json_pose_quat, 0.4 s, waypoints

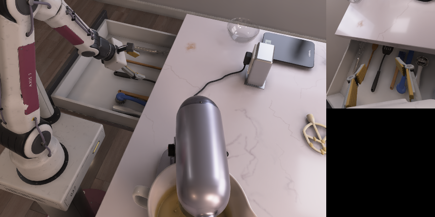R 184 468 939, 38 53 -76, 51 -80 -31, 90. Camera 525 -329 1809, -17 58 -80, 95 31 2
{"arm": {"position": [0.184, 0.468, 0.939], "rotation": [0.232, -0.912, -0.213, -0.261], "gripper": 0.090}}

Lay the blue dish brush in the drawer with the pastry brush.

{"arm": {"position": [0.184, 0.475, 0.949], "rotation": [0.234, -0.911, -0.221, -0.259]}}
